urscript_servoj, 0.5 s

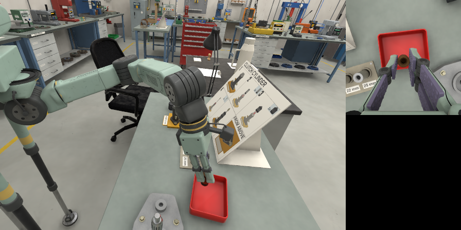R joints -3 106 79 86 88 87 -43, 697 -419 104, 26 -23 -94, -66 -75 0, 20. Torso joints 589. Camera 479 -664 485, 34 76 -55, 93 -36 6
servoj([-0.0562, 1.8515, 1.3853, 1.4938, 1.5406, 1.5099, -0.7480])
rq_move(212)
set_torso([0.589])

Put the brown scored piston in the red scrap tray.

servoj([-0.0416, 1.7938, 1.4449, 1.4965, 1.5937, 1.4476, -0.7474])
rq_move(255)
